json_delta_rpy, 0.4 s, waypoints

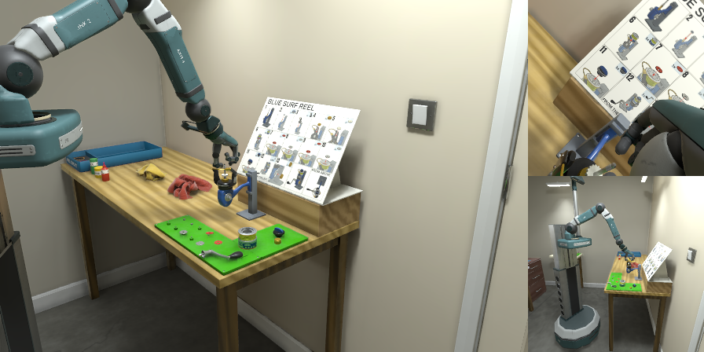R 538 333 999, -1 0 -100, 84 55 -1, 14, tips 17 26 106, 17 67 108, 7 44 71. Base. Camera 419 -990 1391, 17 94 -30, 98 -18 0

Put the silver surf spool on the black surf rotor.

{"arm": {"position": {"x": 0.7, "y": -0.5, "z": 23.3}, "rotation": {"roll": -0.1, "pitch": 0.0, "yaw": 0.0}, "grip": 0.14, "thumb": {"thumb_x": -0.1, "thumb_y": 0.2, "thumb_z": -0.1}, "index": {"index_x": 0.0, "index_y": -0.5, "index_z": -0.1}, "middle": {"middle_x": 0.0, "middle_y": -0.3, "middle_z": 2.2}}}
